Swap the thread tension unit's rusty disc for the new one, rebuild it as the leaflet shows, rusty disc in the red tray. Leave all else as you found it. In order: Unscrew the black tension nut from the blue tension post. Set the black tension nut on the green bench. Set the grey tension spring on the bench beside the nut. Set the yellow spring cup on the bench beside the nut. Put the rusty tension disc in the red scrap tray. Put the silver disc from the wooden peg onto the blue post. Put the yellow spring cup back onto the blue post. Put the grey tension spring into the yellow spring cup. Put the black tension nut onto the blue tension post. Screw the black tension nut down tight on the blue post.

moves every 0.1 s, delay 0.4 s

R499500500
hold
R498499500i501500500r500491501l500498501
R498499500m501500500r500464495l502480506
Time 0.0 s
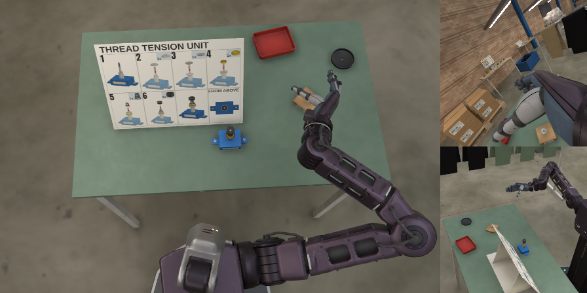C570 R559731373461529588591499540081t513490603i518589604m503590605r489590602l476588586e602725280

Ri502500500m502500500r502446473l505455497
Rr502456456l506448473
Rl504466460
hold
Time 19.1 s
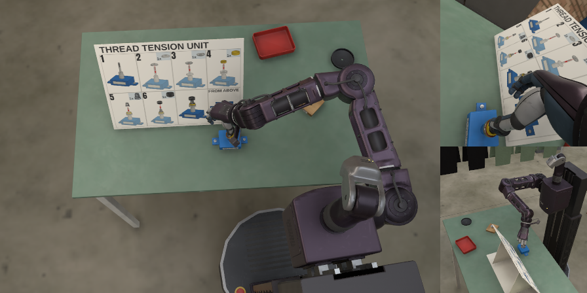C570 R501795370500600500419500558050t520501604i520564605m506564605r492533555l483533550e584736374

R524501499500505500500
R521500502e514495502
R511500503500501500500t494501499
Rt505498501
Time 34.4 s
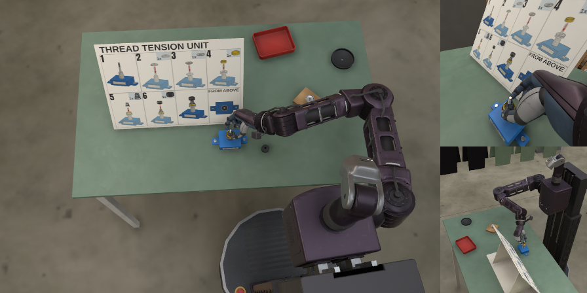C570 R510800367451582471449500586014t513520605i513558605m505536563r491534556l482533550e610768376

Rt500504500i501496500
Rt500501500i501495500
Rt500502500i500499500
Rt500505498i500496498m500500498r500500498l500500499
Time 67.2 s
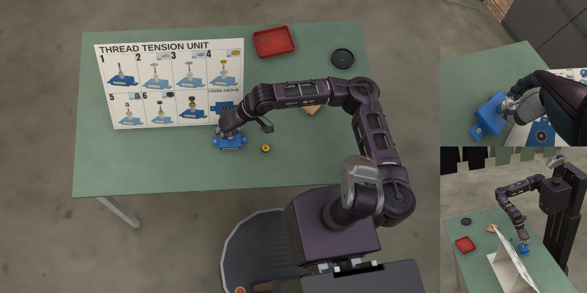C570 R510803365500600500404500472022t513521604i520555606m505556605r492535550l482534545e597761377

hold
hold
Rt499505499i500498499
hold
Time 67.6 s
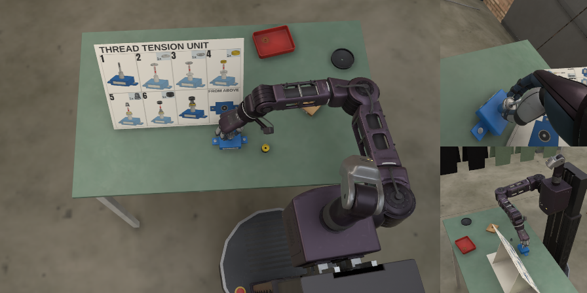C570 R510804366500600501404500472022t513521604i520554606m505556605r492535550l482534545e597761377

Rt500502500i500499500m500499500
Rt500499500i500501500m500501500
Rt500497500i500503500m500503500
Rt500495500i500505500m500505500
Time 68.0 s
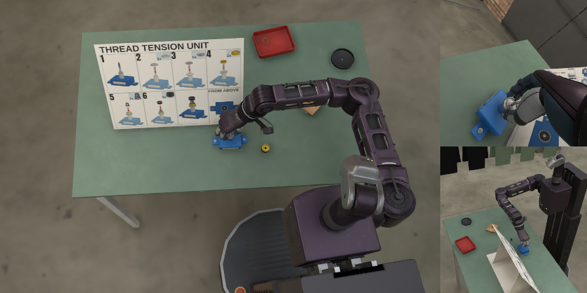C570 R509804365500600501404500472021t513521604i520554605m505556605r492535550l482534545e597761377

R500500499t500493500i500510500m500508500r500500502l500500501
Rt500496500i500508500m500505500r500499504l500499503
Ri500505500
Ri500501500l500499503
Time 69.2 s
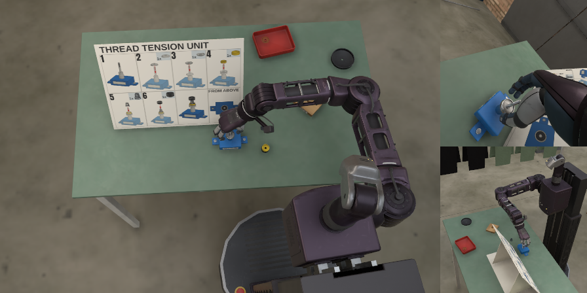C570 R510798366500600501404500473038t512514604i520564605m505565606r492534555l482533549e598757377

R544512488e545504496
R539527489t500499500e541512494
R529536491m500501500e531520493
R520539494
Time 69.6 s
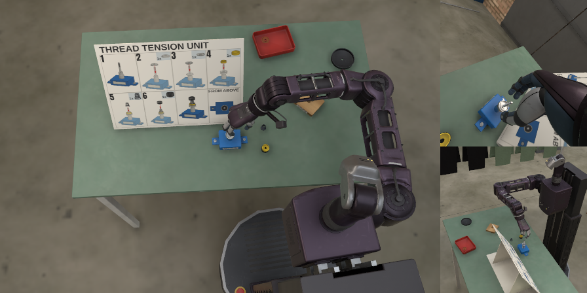C570 R518788363500600501404500472032t513517604i520562605m505562605r492534555l482533550e606753378

R511531496
R505521497
R501510498
R500504499
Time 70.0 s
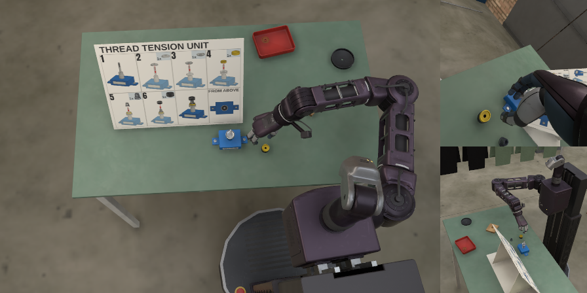C570 R536799359500600501404500472032t512517604i520561605m505562605r492534555l482533550e624760375

hold
hold
hold
hold
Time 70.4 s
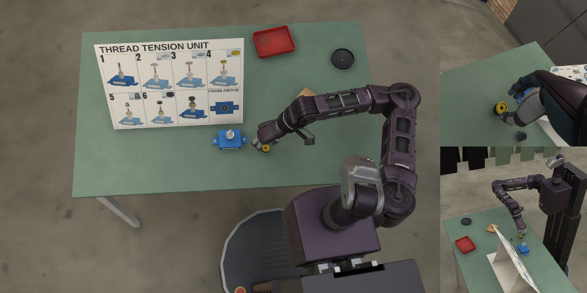C570 R538807358500600500404500472032t512517604i520561605m505562605r492534555l482533550e625763374

hold
R499500500
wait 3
R499502499
R498505499
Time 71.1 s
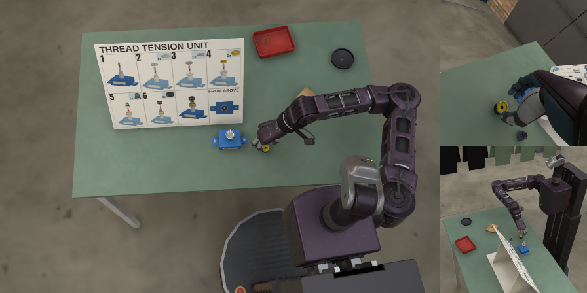C570 R538807358500600501404500472032t512517604i520561605m505562605r492534555l482533550e626763374

R498508499
R498511498
R499512498
R499511499
R499508500
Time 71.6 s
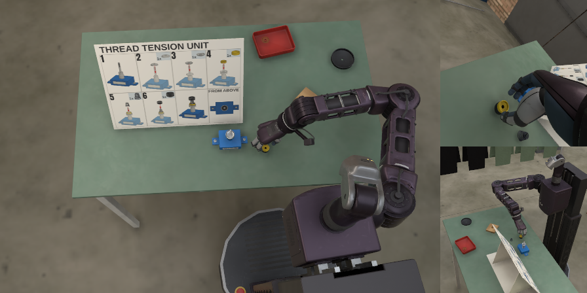C570 R538809358500600501404500472032t512517604i520561605m505562605r492534555l482533550e625764374

R499505500
hold
hold
R499500499
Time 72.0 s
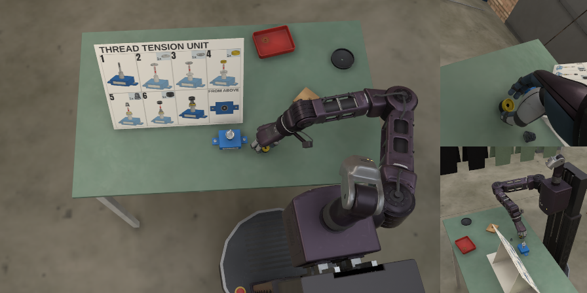C570 R538813358500600500404500472032t512517604i520561605m505562605r492534555l482533550e625767373

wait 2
Rt500505500i500495500m500495500
hold
Rt500505500i500495500m500495500
Rt500504500i500494500m500495500
Rt500504500i500495500m500495500
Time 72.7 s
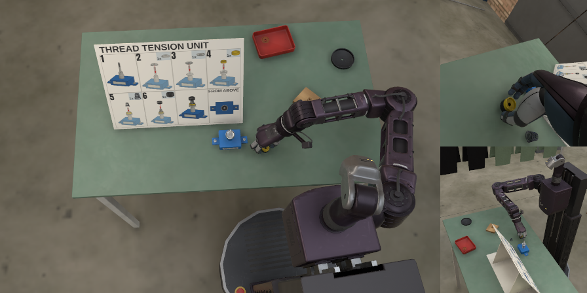C570 R538814358500600500404500472031t513518605i520560605m505561605r492534555l482533550e625768373

Rt500504500i500494500m500495500
Rt500499500i500499500m500497500
Rt500505499i500497499m500499499
R499499499t501506498r500500498l500501498
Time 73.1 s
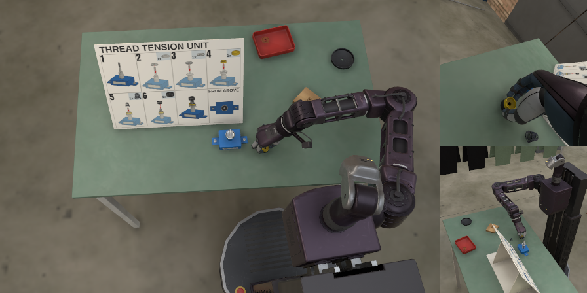C570 R538814358500600500404500472019t513523605i520554606m505555605r492534555l482533550e625768373

R499497499t501508498i499496499m500498499
R499493499r500500497
R499487499l500500498
R499477499
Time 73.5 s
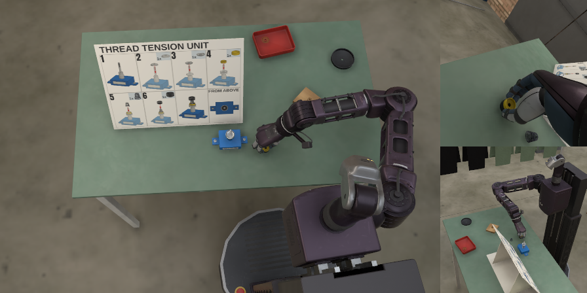C570 R538814358500600501404500472018t512523605i520552606m505554605r492534555l482533549e625768373

R498467499
R493463501r499501499
R484465503
R472472506
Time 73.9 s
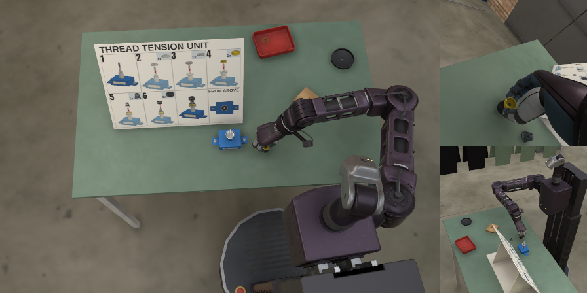C570 R538810358500600500404500472017t513523604i520553606m505554605r492534552l482534547e625766373

R461480509
R455487511e458488506
R453492511
R460497510
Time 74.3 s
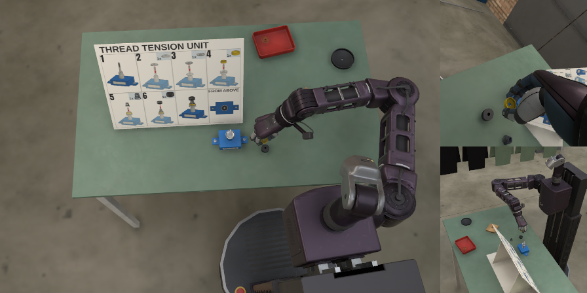C570 R532794360500600501404500472017t513523604i520553606m505554605r491535551l482533546e619757376

R471501507
R482505504
R492507501
R498506500
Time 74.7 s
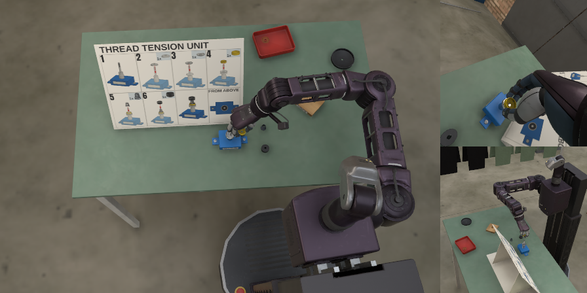C570 R514791364501600500404501472017t513523604i520553606m505554605r491535551l482533546e601753378

hold
hold
hold
hold
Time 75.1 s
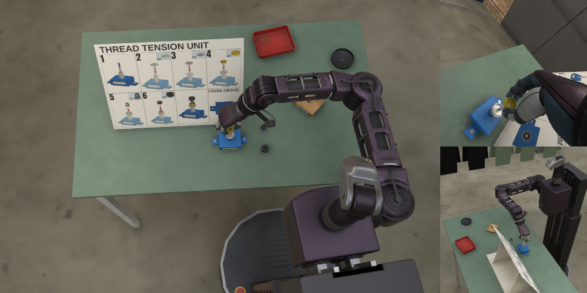C570 R509793366500600500404500472017t513523604i520553606m505554605r491535551l482533546e597755377

hold
hold
R500500498
hold
R500500499
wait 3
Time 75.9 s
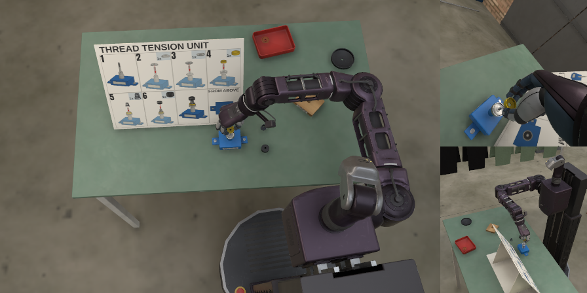C570 R510793366500600500404500472017t513523604i520553606m505554605r491535551l482533546e597755377

hold
R500502499
R500503499
R500503499
R499502499
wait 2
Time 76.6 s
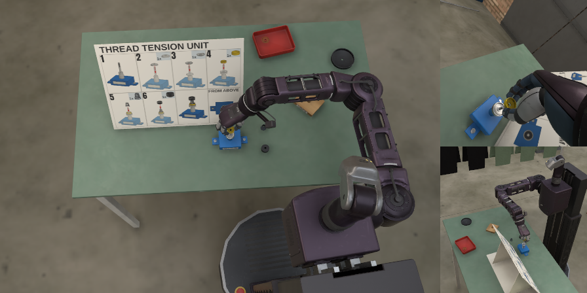C570 R510794366500600500404500472017t513523604i520553606m505554605r491535551l482533546e597756377

hold
R500502499
R500504499
R500509499
R499513499
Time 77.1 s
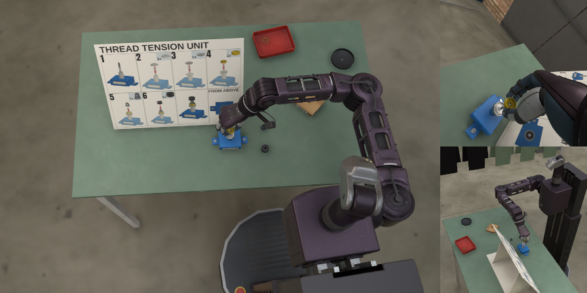C570 R510795366500600500404500472017t513523604i520553606m505554605r491535551l482533546e597756377

R499515499t501505499m500497499
R499513499
R500509499
R500505499
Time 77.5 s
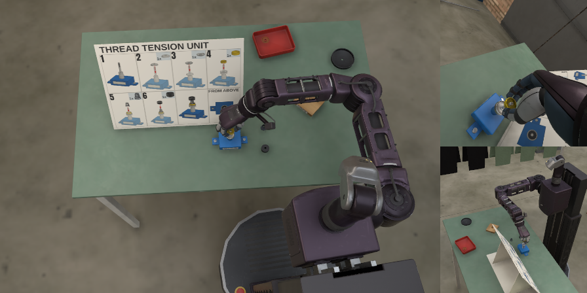C570 R510798366500600501404500472017t513523604i520553606m505554605r491535551l482533546e597758377

R500502499
hold
hold
Rt500503500i500498500m500499500
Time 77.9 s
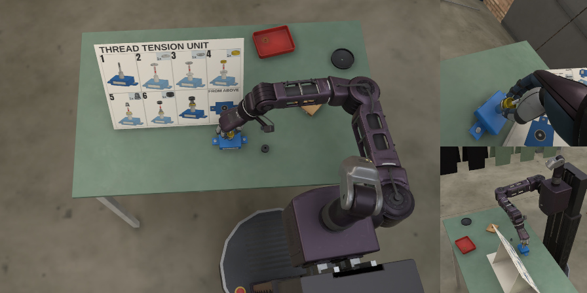C570 R510802366500600501404500472017t513523604i520552606m505553605r491535551l482533546e597760377

Rt500501500i500501500m500500501
Rt500498500i500502500m500502500
Rt500496500i500504500m500505500
Rt500492500i500510500m500508500r500500501l500500501
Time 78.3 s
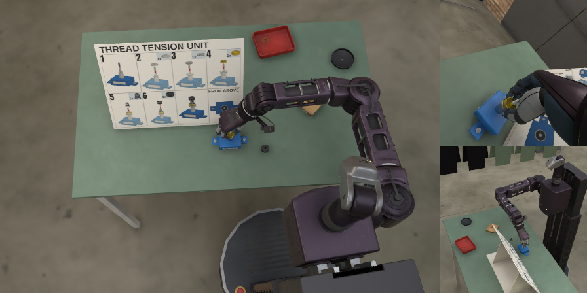C570 R510802366500600501404500472017t513523605i520552606m505553605r491535551l482533546e598761377

Rt500494500m500509501r500500502
Rt500498499i500505499m500505500
Rm500501500r500500502l500500501
Rt500501500l501500501
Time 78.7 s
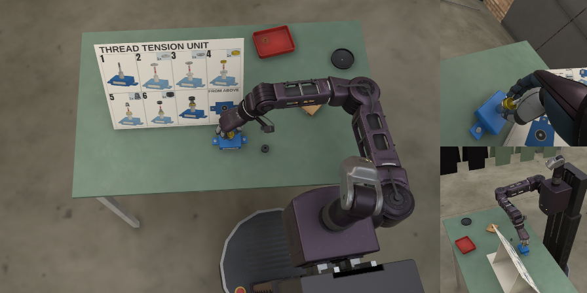C570 R510802366500600501404500472026t513519605i520557606m505558605r491535551l482533546e598761377

Rr500500502l501500501
R499497499l501500501
R499492499l500500501
R502484500r500499501l500500501
R506476501
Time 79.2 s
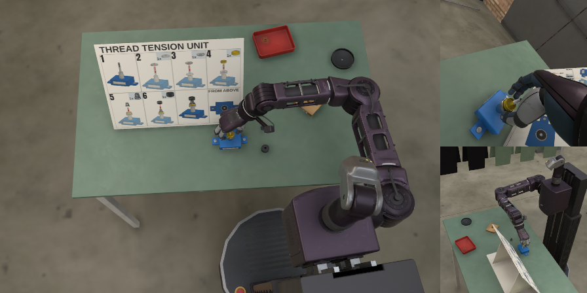C570 R510802366500600500404500472033t513517604i520562605m505562605r491534554l482533548e598761377

R515471505t500503500m500499500
R526472510t500505499i500498500m500498500r500500498l501500499
R535480514t500502500i500499500m500499500r501500500l500499501
R540494515t500504499i500498500m500498500r500500499l500500499e539498498
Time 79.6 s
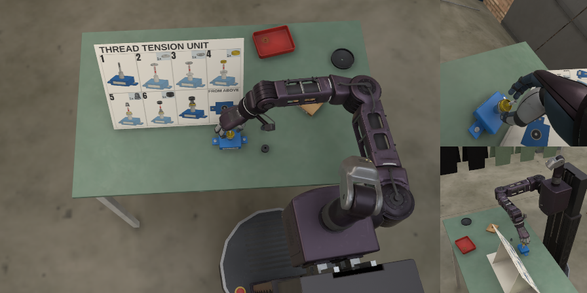C570 R511796366500600501404500472033t513517605i520562605m505562605r491534555l482533549e598757377

R538511514t500500501i499500500m500499500r500500501l500500501e539505496
R533528512t500503500i500498500m500498500r500500499l500500499e531515495
R525538510t500501500i500499500m500499500r500500501l500500501
R518539507t500504499i500497500m500498500r500500499l500500499
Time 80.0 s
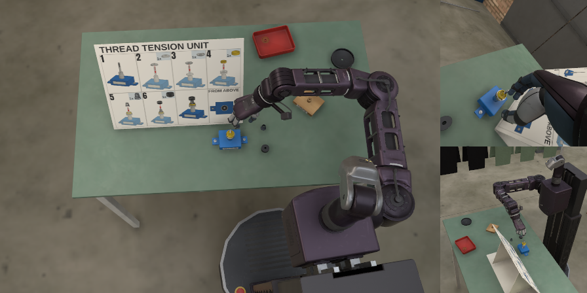C570 R524788372500600501404500472028t513520604i520561605m505560605r492534555l482533549e611754377

R511533504t500498500i500499500m500499500r500500501l501500501
R505522501
R501512500
Rt500499500
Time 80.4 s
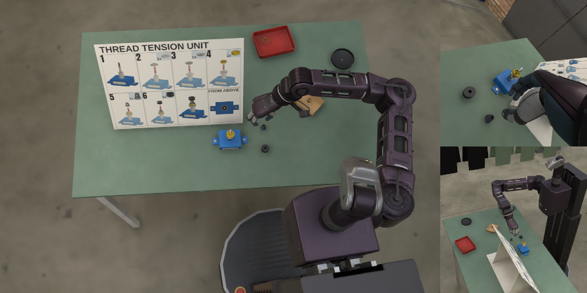C570 R535800376500600500404500472024t513522604i520559605m505559605r492534555l482533549e621760376

R499501499
hold
hold
R499501499
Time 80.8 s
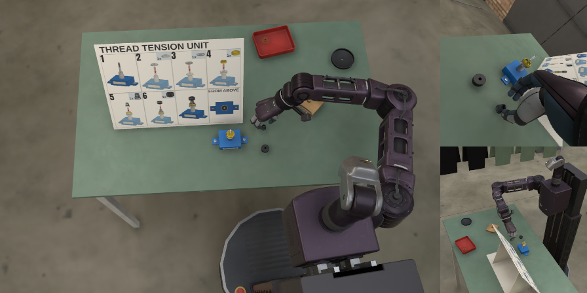C570 R537808377500600501404500472025t513520604i520558605m505558605r492534556l483533550e624766374

R499504499
R499508499
R499511499
R499512499
R499511499
R499509499
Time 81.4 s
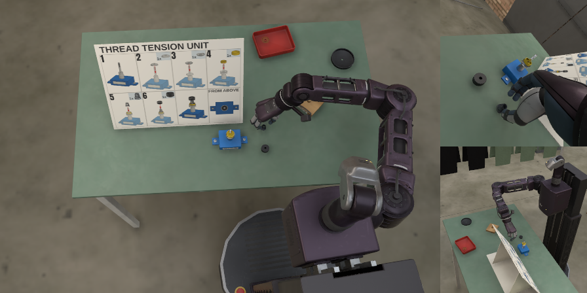C570 R537810377500600501404500472025t513521604i520558605m505558605r492534556l483533550e624767374

R499506499
hold
hold
hold
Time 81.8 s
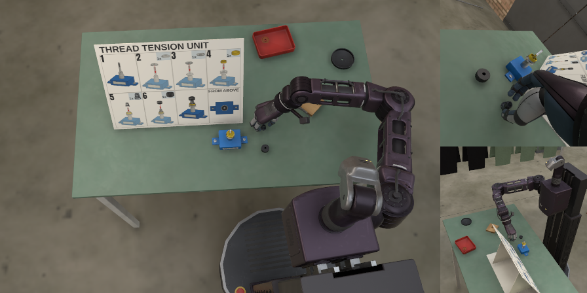C570 R537814377500600500404500472025t513521604i520558605m505558605r492534556l483533550e624770374

Rt500504500i500496500m500496500
hold
Rt500504500i500496500m500495500
Rt500504500i500496500m500495500
Ri500496500m500495500
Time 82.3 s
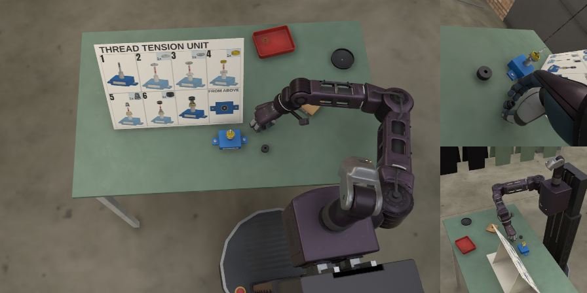C570 R537815377500600501404500472024t513521604i520558605m505557605r492534556l483533550e624770373

Rt500503500i500496500m500495500
Rt500504500i500495500m500495500
Rt500499500i500495500m500501500
Ri500495500m500501500
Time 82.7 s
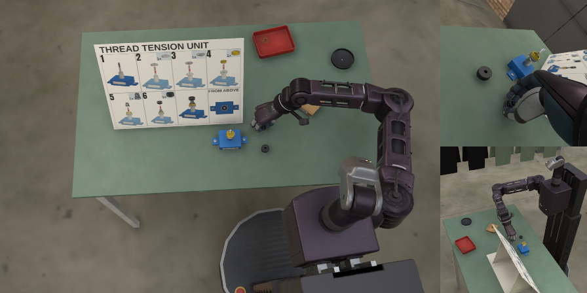C570 R537815377500600501404500472014t513526604i520553605m505552605r492534556l483533550e624770373

Ri500495500
Rt500505499i500499499m500497499
Rt500507499i499499499m500496499r500500498l500500498
R499499499
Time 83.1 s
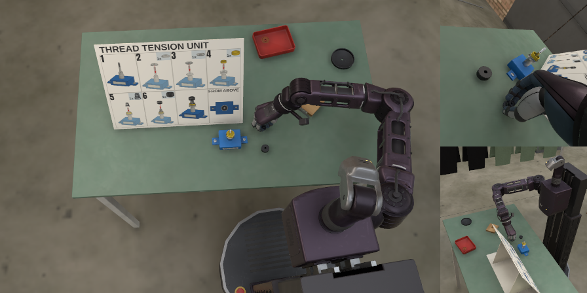C570 R537815377500600501404500472011t513525605i520547606m505550606r492534556l483533550e624770373

R499497499t500505499r500500497l500500498
R499493499l500500498
R499487499t500504499r500500498
R498478499r500501498l500501499
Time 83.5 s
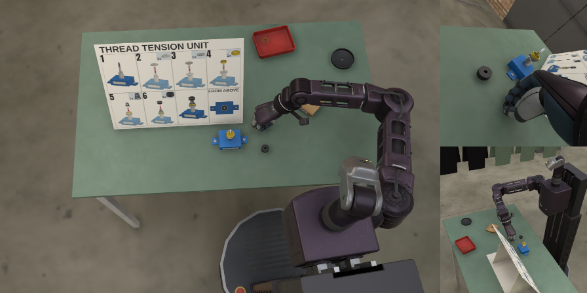C570 R537815377500600501404500472008t513527605i520546605m506549606r492534554l482533549e624770373

R497470498
R490465495e492477505
R481466491
R470470487
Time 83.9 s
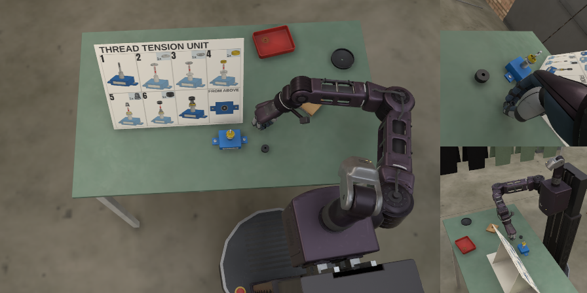C570 R537810377500600501404500472008t513527605i519546605m506549606r492534552l482533547e624767374

R461476484
R458480483
R458483482
R464488484
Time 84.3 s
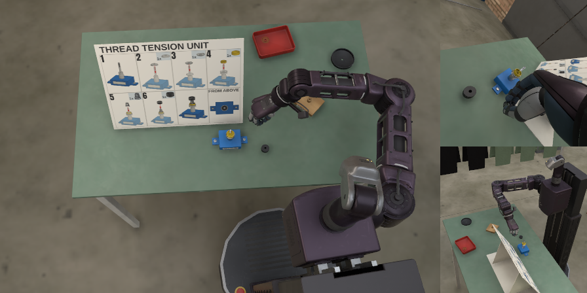C570 R530797374500600501404500472008t513527605i519546605m506549606r492534551l482534547e617759376

R473495489
R484501493
R494505497
R498505498
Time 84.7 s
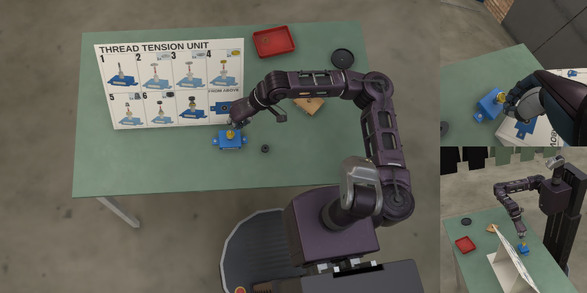C570 R514790367501600501404501472008t513527605i519546605m506549606r492534551l482534547e601754378

R500503499
hold
hold
hold
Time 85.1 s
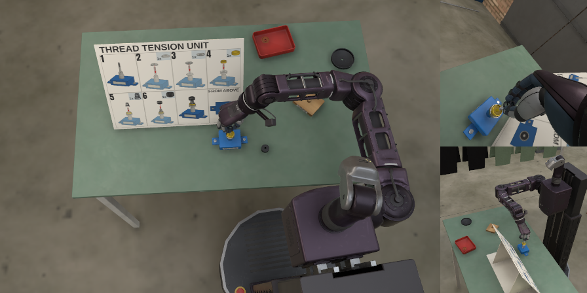C570 R509791366500600500404500472008t513527605i519546605m506549606r492534551l482534547e597755377

Rt499504499m499496498
R499501499
R499502499
R499503499
R500505499
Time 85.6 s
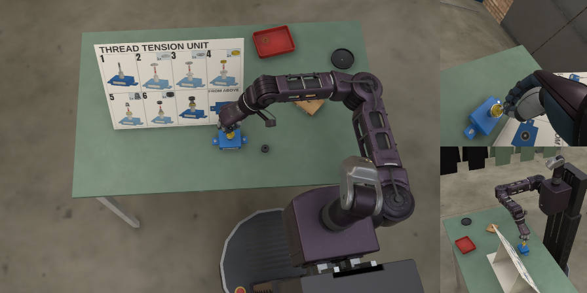C570 R510791366500600500404500472008t513527605i519546605m505549606r492534551l482534547e597755377

R500508499
R500510499e501502500
R499511499
R499509499
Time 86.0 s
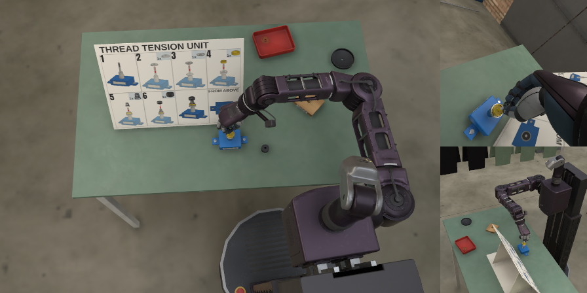C570 R509792366500600500404500472008t512527605i519546605m505549605r492534551l482534547e597755377

R499506499
hold
hold
R500500499
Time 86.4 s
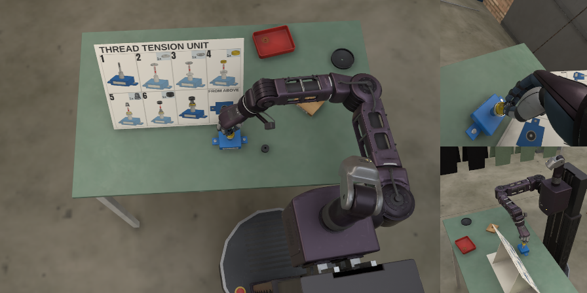C570 R509796366500600501404500472008t512527605i519546605m505549605r492534551l482534547e597757377

R500497499
hold
R499500499
hold
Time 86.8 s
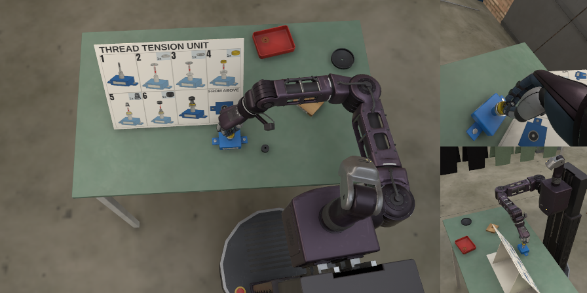C570 R509797366500600500404500472008t512527605i519546605m505549605r492534551l482534547e597758377

R499502499
hold
hold
hold
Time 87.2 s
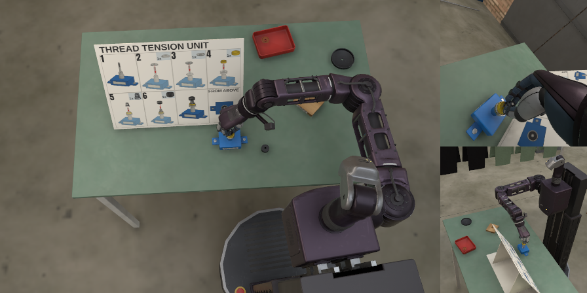C570 R509797366500600500404500472008t512527605i519546605m505549605r492534551l482534547e597757377

R500501499
R500502499
R500504499
R499506499
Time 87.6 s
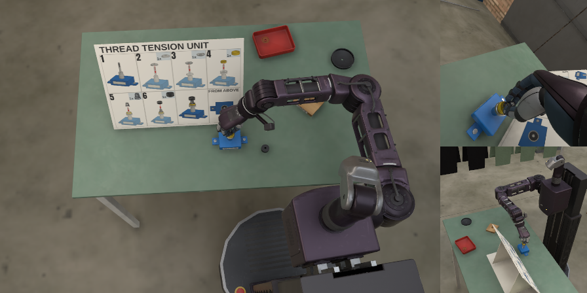C570 R509797366500600500404500472008t512527605i519546605m505549605r492534551l482534547e597758377

R499505499
R499504499
hold
hold
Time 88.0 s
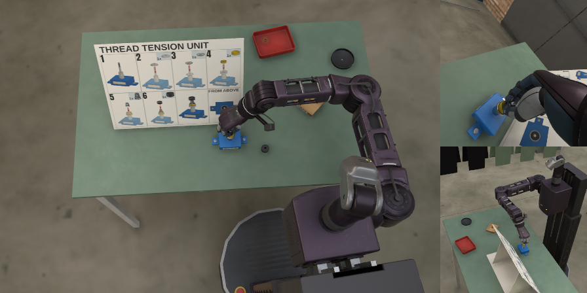C570 R510799366500600500404500472008t512527605i519546605m505549605r492534551l482534547e597759377

hold
Rt500503499i501500500m500498499
Rt501500500i500500501m500499500
Rt500498500i500502500m500502500
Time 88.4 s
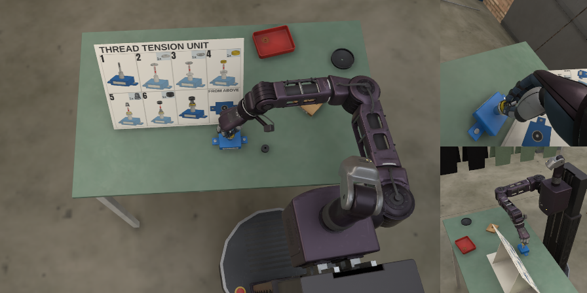C570 R509800366500600501404500472008t512527605i519546605m505549605r492534551l482534547e597759377

Rt500496500i499504500m500505500
Rt499492500i500511500m500510500r500500501l500500501
Rt500494500i500510500r500500502l500499502
Rt500497500
Rm501501500r500500502l500499502
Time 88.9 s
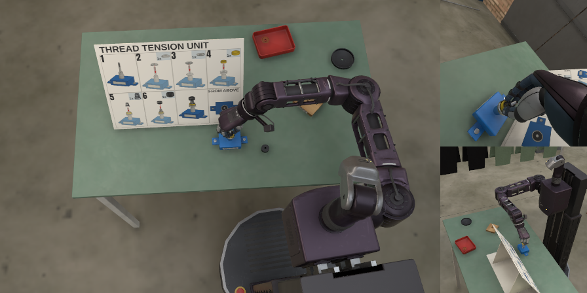C570 R509800366500600501404500472012t513525605i519548605m505551605r492534551l482534547e597759377

Rt500501500
Rr500500502l500500501
R500497499
R500491499
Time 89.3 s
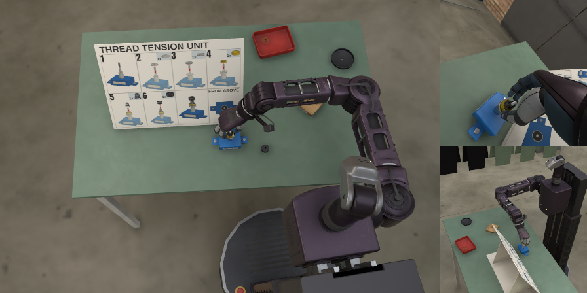C570 R509800366500600500404500472026t512520605i519558605m505558605r492534554l482533549e597759377

R506484498t500495500i501506500m500506500
R514478495
R527480492
R540488489i500502500
R546502488e545501497
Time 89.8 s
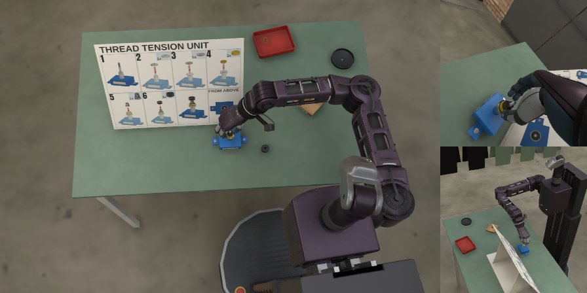C570 R510797365500600500404500472027t512519605i520559605m506559605r492534555l482533550e598758377

R545518488e545508495
R536531489
R526538492
R516533495
